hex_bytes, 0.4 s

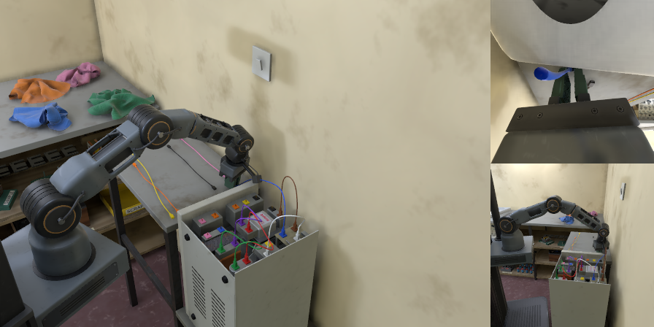R -38 943 1313, -14 98 12, -56 2 -83, 11. Camera 968, 0 55 84, 100 -1 0

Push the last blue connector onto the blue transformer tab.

7FB8017B6800800800FFF
